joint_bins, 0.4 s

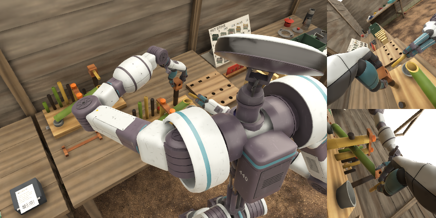R joints -16 28 -9 127 -24 7 6, 494 -154 952, 93 8 -35, 21 67 71, 7, tips 22 43 153, 29 73 154, 6 68 155. L joints 77 32 -75 100 82 -59 -18, 628 -70 1008, -1 -1 -100, -18 98 -1, 38, tips 23 -28 153, 30 -86 155, 6 -86 154. Torso joints 551. Base. Camera -297 423 1985, 60 -26 -76, -39 -92 1

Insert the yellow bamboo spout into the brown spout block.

128 101 130 120 112 183 102 0 128 128 128 128 128 128 128 128 128 127 128 128 128 128 128 128 49 127 129 128 128 128 128 128 128 128 129 128 128 128
